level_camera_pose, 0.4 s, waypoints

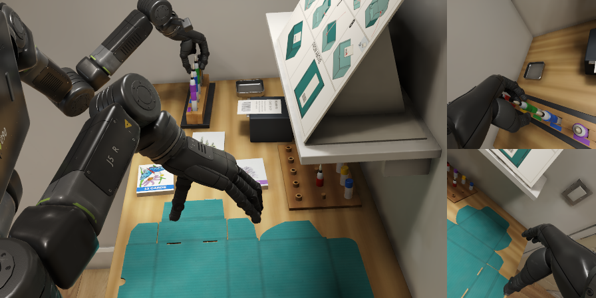R -41 545 682, 0 100 0, 100 0 9, 96, tips 15 -12 123, 21 106 124, 4 106 125, -13 107 122, -28 104 102. L -114 679 1496, 1 100 0, -71 0 -70, 25, tips 15 -27 124, 24 -67 125, 6 -67 125, -10 -39 65, -21 -39 59. Base. Camera 807, -3 54 84, 100 5 0
R490636420500600500600500509096t500500500i500500500m500500500r500500500l500500500 L472670624501600500429500430025t500500500i500500500m500500500r500500500l500500500 B500500500

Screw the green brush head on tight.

L472670624500600500501500400017t500496500i500505500m501504500r500499501l501500499
